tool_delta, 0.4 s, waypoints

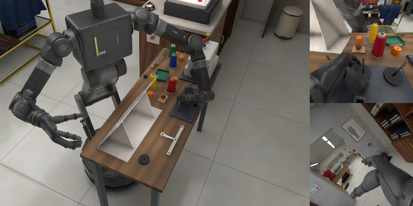R -245 753 615, 99 7 13, 14 -6 -99, 96, tips 15 -12 123, 21 106 124, 4 106 125, -13 107 122, -28 104 102. L 218 1218 1230, 1 83 56, 100 0 -1, 35, tips 16 -12 124, 15 -78 125, 6 -46 63, -10 -43 55, -22 -42 51. Base. Camera 1240, 2 71 70, 100 -3 0

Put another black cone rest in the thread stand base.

R500500500 L500500500500500500512t500508500i500489500m500501505r500501502l501503503 B500500500
